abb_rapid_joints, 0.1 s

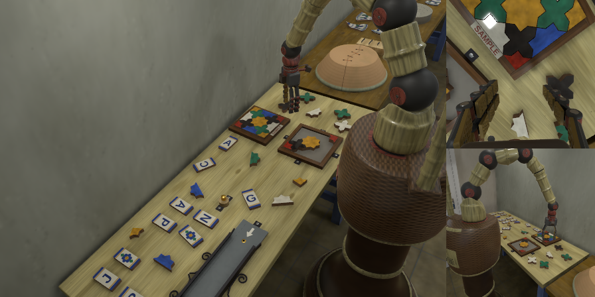R joints 46 33 36 82 0 30 -78, 438 -415 933, -1 2 -100, 53 -85 -2, 77. Torso joints 392. Base. Camera 252 1014 1963, 26 -70 -67, -96 -28 -8
MoveAbsJ [45.7,32.7,35.7,82.5,0.4,30.0,-78.3], vmax, fine, tool0;
g_MoveTo 77.0;
Set_torso [391.6];
Set_base [0.0,0.0,0.0];

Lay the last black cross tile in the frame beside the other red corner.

MoveAbsJ [48.2,39.6,32.2,74.3,0.3,34.4,-82.7], vmax, fine, tool0;
